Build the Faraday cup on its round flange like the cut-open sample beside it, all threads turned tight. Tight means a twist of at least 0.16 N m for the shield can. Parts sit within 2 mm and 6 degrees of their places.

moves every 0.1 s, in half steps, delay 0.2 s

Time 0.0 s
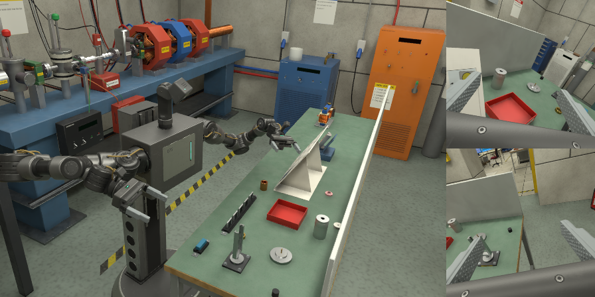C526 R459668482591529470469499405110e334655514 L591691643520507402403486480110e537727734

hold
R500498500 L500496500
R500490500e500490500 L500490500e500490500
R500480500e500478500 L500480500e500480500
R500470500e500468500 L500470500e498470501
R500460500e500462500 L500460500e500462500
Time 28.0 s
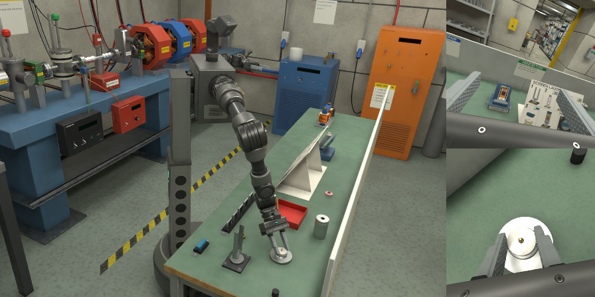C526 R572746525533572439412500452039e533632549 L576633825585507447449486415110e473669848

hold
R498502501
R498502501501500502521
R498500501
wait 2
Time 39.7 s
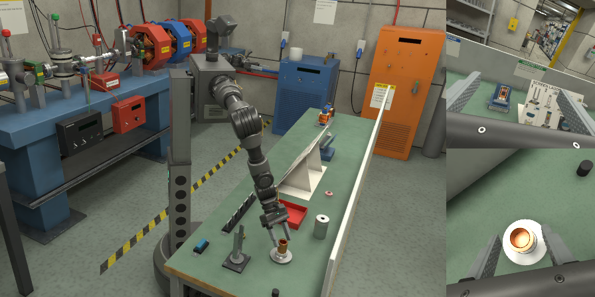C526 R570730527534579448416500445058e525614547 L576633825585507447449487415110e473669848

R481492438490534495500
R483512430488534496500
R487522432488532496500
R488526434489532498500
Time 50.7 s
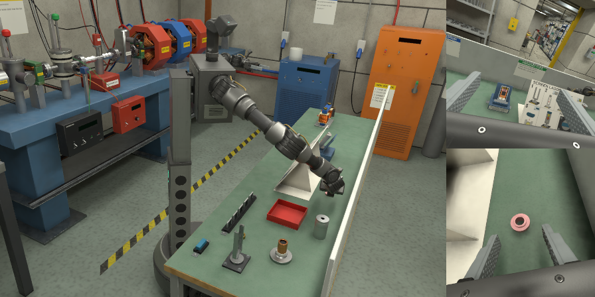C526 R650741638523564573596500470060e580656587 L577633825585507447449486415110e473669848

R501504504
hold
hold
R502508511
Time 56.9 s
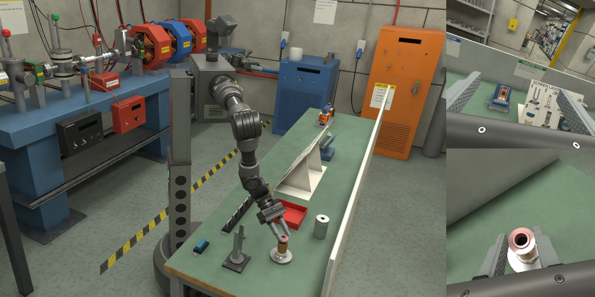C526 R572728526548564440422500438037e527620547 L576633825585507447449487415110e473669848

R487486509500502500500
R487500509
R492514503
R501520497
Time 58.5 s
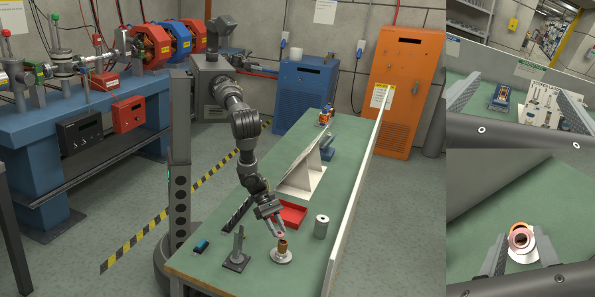C526 R568726532543564437417500444037e527618547 L576633825585507447449487415110e473669848

R498514501
R503516493500506500500
hold
hold
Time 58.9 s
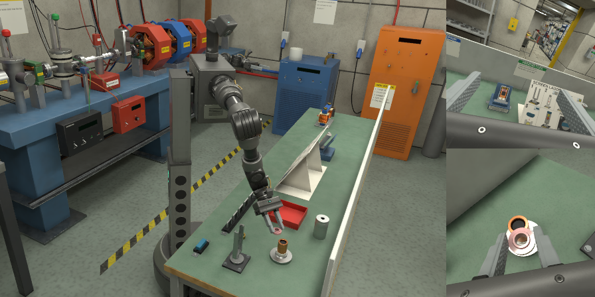C526 R566727533536564433412500453037e528621547 L576633825585507447449486415110e473669848

hold
R500500500
R502502496
R506502494
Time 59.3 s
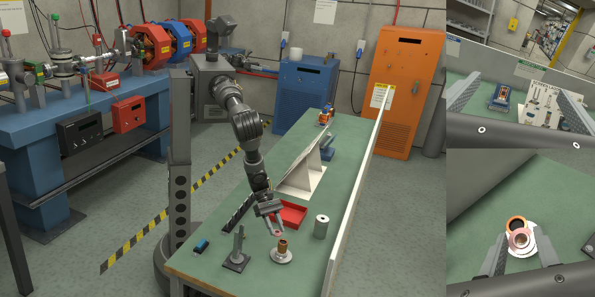C526 R567728533535564432411500454037e528621547 L576633825585507447449486415110e473669848

R507500493
R506500491
R506500491
R506500491
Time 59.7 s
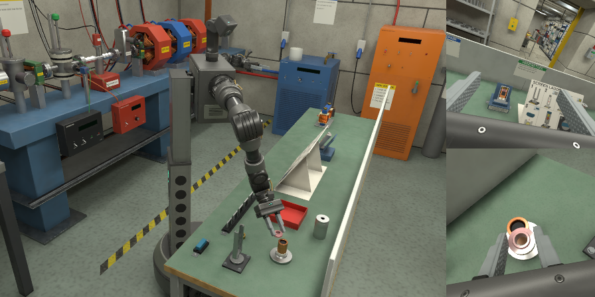C526 R568728531535564432411500454037e528621547 L576633825585507447449487415110e473669848

R507500493
R506500491
R508500490
R508500490
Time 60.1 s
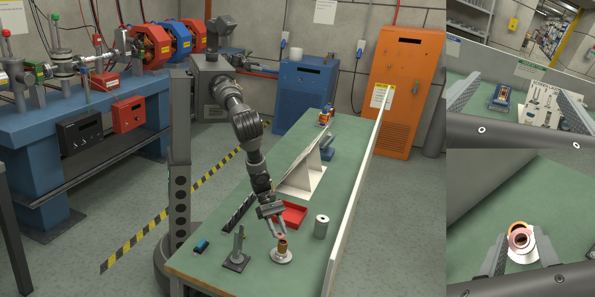C526 R569728530535564432411500454037e528621547 L576633825585507447449486415110e473669848

R507500493
R506500494
R506500491
R506500491
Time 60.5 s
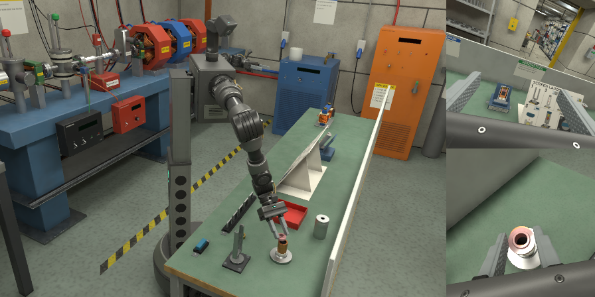C526 R571729528535564432411500454037e529621547 L576633825585507447449486415110e473669848

R506502494
R504506495
R502508496
R502510499
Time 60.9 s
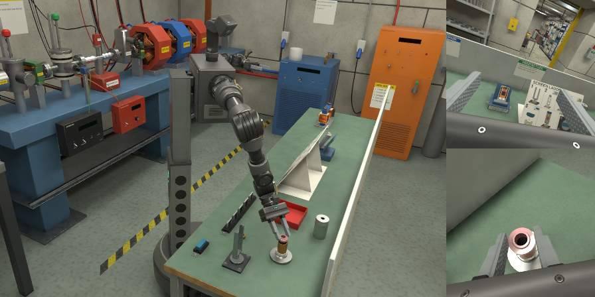C526 R572729526535564432411500454037e529621547 L576633825585507447449487415110e473669848

R500510500
R500510500
hold
hold
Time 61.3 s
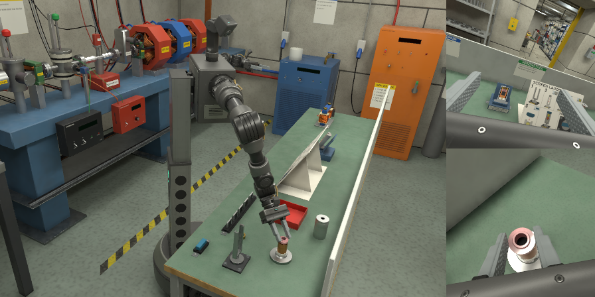C526 R572731526535564432411500454037e530623547 L576633825585507447449487415110e473669848

R498502501
R498502501501500502521
hold
hold
hold
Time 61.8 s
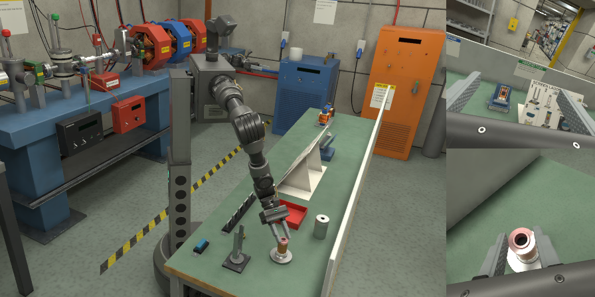C526 R572732526535564432411500454048e530623547 L576633825585507447449486415110e473669848

hold
hold
R495482508500498500500
R487466520503496501500
R466458539509490503500
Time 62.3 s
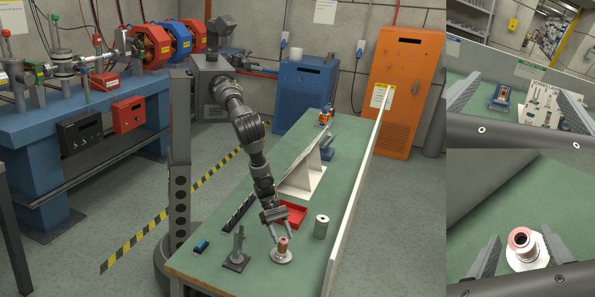C526 R572731526535565432411500454058e529622547 L576633825585507447449486415110e473669848

R446462557514484507503
R426482565517480511500
R413506568519478514500e481484500
R407524566519476514500
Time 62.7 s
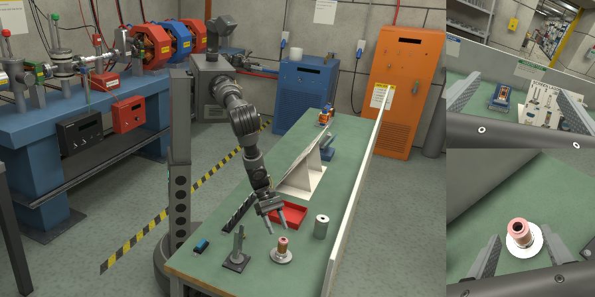C526 R564723535538571440416500446060e523612546 L576633825585507447449487415110e473669848

R407534563519476514500
R405538560517478515500
R411540558516478513500
R426544548512482511500
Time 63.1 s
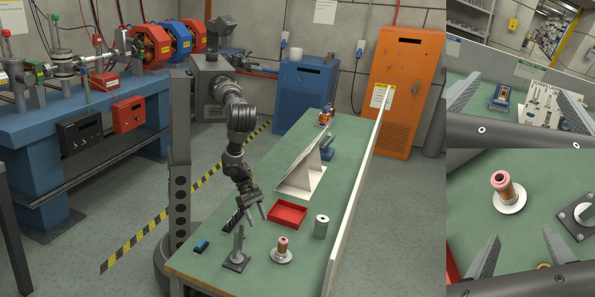C526 R541730551538583459427499431061e524616546 L576633825585507447449487415110e473669848

R444548534510488508500
R474542515506494506500
R497532499
R506518494
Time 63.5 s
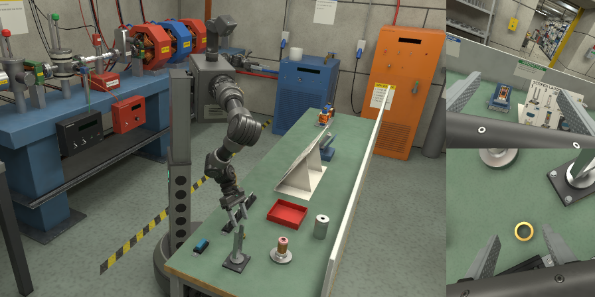C526 R530738558536588469434500425061e527629547 L576633825585507447449486415110e473669848

hold
hold
hold
R505512497
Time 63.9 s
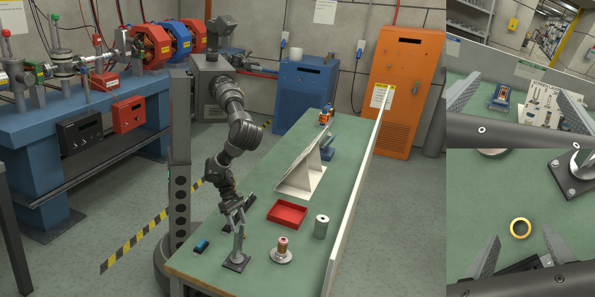C526 R530741557536588469434500424061e527630547 L576633825585507447449486415110e473669848

R510526493
R515536490500498500500
R517538486
R515534490e499516503
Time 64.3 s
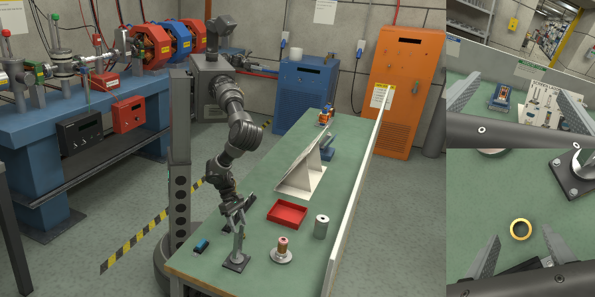C526 R532746556536588469435500424061e528632548 L576633825585507447449486415110e473669848

R510522493
R502510496
hold
hold
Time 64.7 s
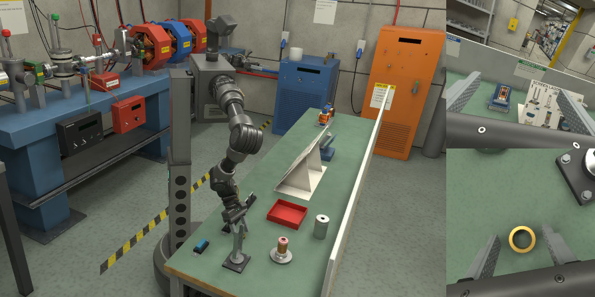C526 R534751554536588469435500424061e528635548 L576633825585507447449487415110e473669848

R498500501500500500466
hold
hold
hold
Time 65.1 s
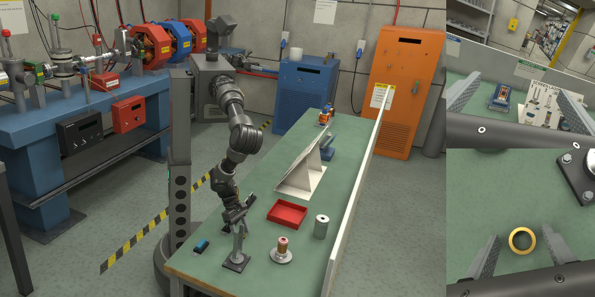C526 R534751555536588469435500424060e528635548 L576633825585507447449486415110e473669848

R500500500
hold
hold
hold
R502482499500502500500
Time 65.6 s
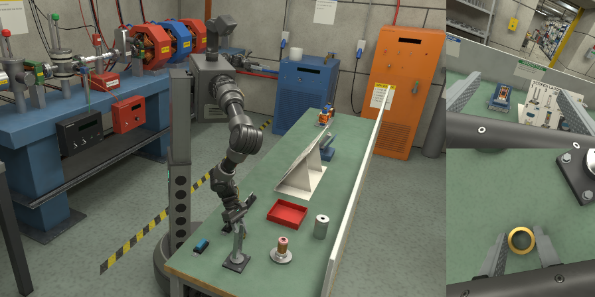C526 R534751555536588469435500424037e528635548 L576633825585507447449486415110e473669848

R507462496500504500500
R527444480500508500500
R548436464500514500500
R566436452500520500500
R575440446500522500500
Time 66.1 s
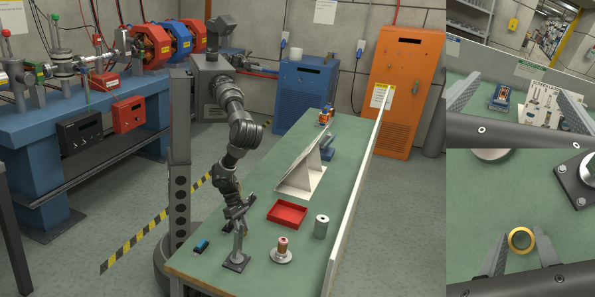C526 R538743552535588468432500427037e527621547 L576633825585507447449487415110e473669848

R579444441501522502500
R578448440501522502500
R579452439498522501500
R577458438498522501500
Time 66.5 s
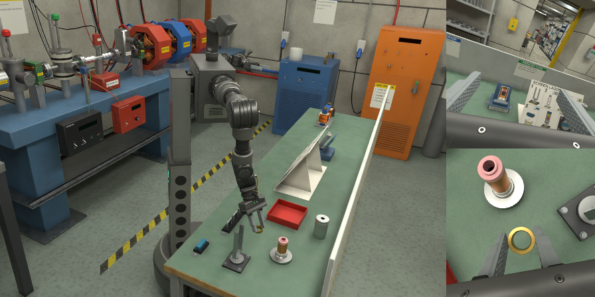C526 R554730540529588463421500438037e523606547 L576633825585507447449486415110e473669848

R568476446498518501500
R554494455500514500500
R532514472
R512522485500502500500
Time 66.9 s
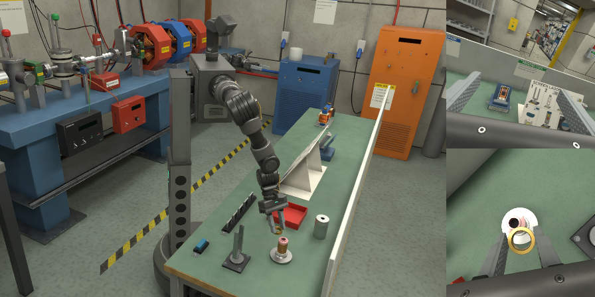C526 R569723528523588459413500451037e524606547 L576633825585507447449486415110e473669848

R502518496
hold
hold
hold
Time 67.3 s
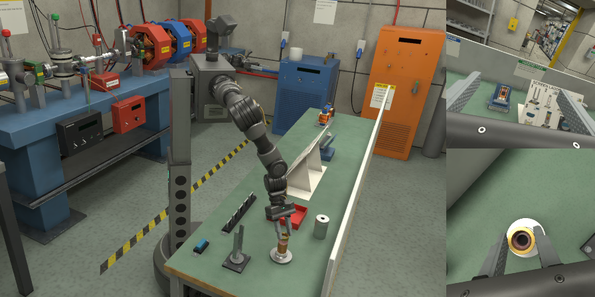C526 R572727525522588459412500452037e526610547 L576633824585507447449487415110e473669848

hold
R498504501
R498506501
R498508501
R500508500
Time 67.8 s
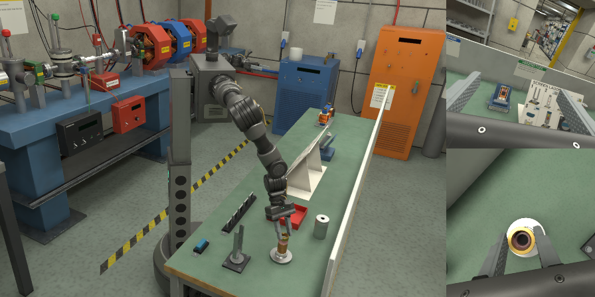C526 R572727526522588459412500452037e526610547 L576633825585507447449487415110e473669848

R500508500
R500506500
R498504501
hold
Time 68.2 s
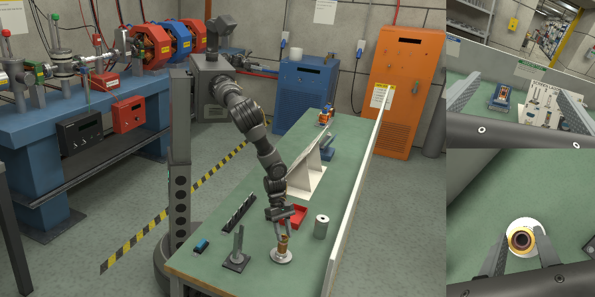C526 R572729526522588459412500452037e527611547 L576633825585507447449486415110e473669848

hold
hold
R500502500500500500521
R500500500
hold
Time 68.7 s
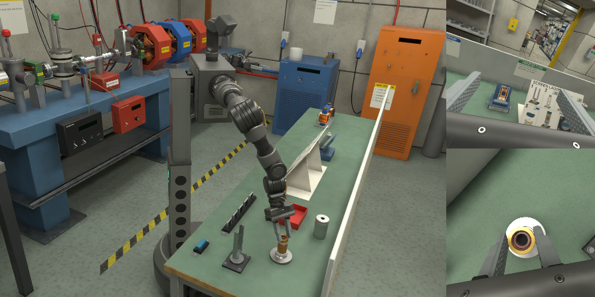C526 R572729526523588458412500452037e527611547 L576633825585507447449486415110e473669848

hold
hold
R496482505501502502500
R495464510502504503500
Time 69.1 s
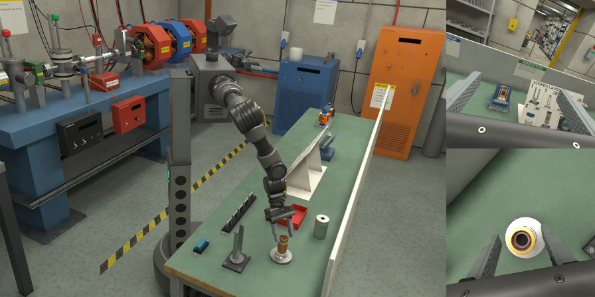C526 R572729526523588459412500452058e527612547 L576633825585507447449486415110e473669848

R499442520507510503500e474464500
R506432532513514506520
R536444544517520508500
R563464552518522510500
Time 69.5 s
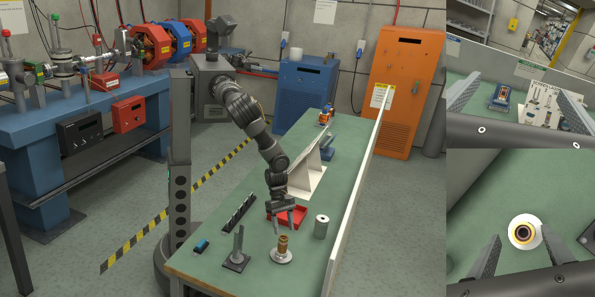C526 R572718530518591462409500458062e523605547 L576633825585507447449487415110e473669848

R582486556520524509500
R588496557522524507500
R589502559520524506500
R587502560519524504500
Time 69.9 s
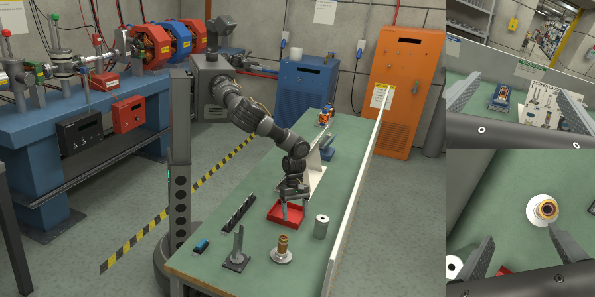C526 R587714541507596473404500474078e532616548 L577633825585507447449486415110e473669848

R584504560521524503500
R585508561521524503500e586558540
R583520558521524503500e589538545
R579528551518522502500e581526547
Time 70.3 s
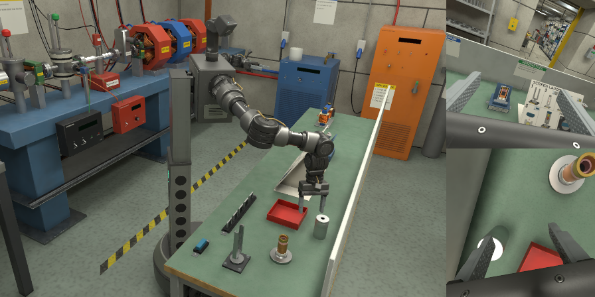C526 R606715554501599488400500491078e548631554 L576632825585507447449487415110e473669848

R558540538514516500500e561520539
R536548522509510499500e537516528
R515544509503506498500
R503530501502504499500
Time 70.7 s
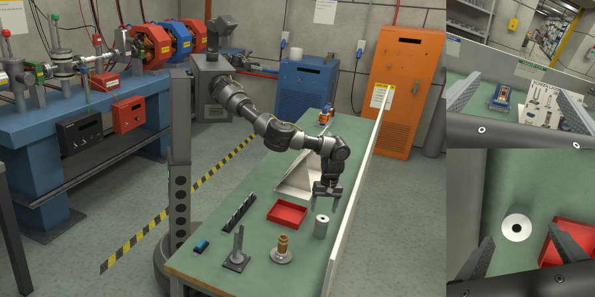C526 R619723562499600499400499504078e562636563 L577633825585507447449486415110e473669848

R499516498
hold
hold
hold
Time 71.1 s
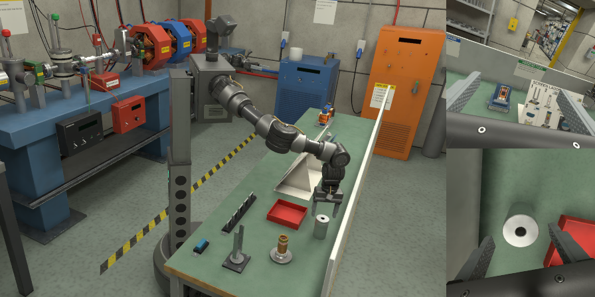C526 R619727563499600500400499506078e563638564 L576633825585507447449486415110e473669848

R498512501501498497500
R498528501
R500540500
R500544500
R501538502
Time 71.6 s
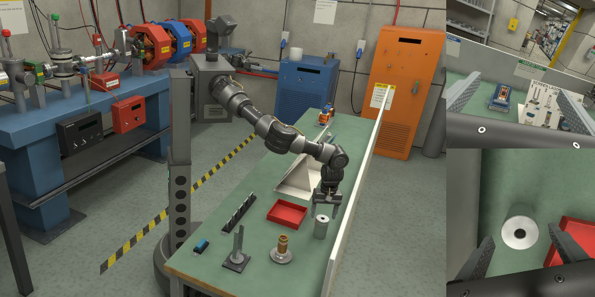C526 R619732563500600500400500505078e563640564 L576633825585507447449487415110e473669848

R500526500
R500512500
hold
hold
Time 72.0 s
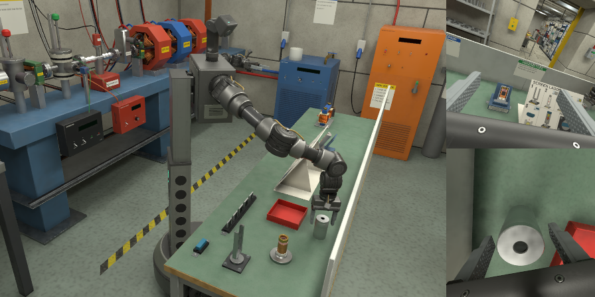C526 R619738563500600500400500505078e564643566 L577633825585507447449486415110e473669848

R500500500500500500467
hold
hold
hold
